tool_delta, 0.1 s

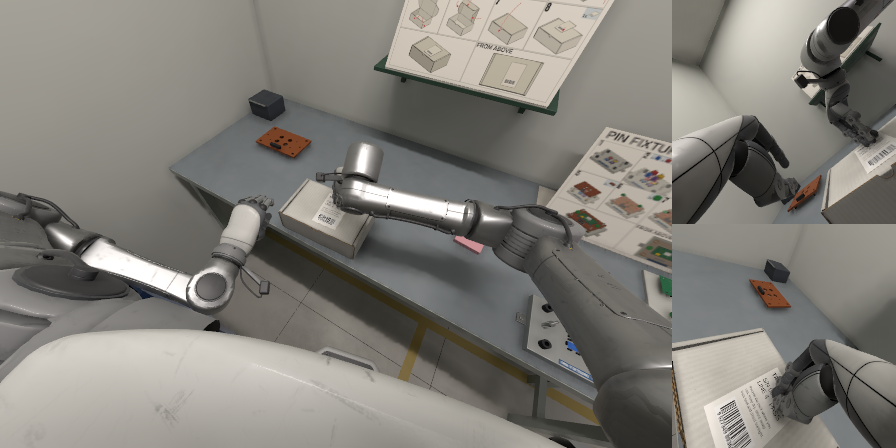R 9 544 463, -11 99 -13, -8 12 99, 0, tips 17 42 134, 25 53 134, 6 51 133, -11 53 130. L -167 466 367, 9 60 80, -25 79 -56, 7, tips 16 -33 134, 17 -68 136, 7 -47 80, -11 -43 71. Base. Head 16 55. Camera 1438, 0 82 57, 100 0 0

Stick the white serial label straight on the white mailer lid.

R498501503500500500500t501503499i500502501m500502501r500503501 L500500501500500500501t500500500i500500500m500500500r500500499 B500500500
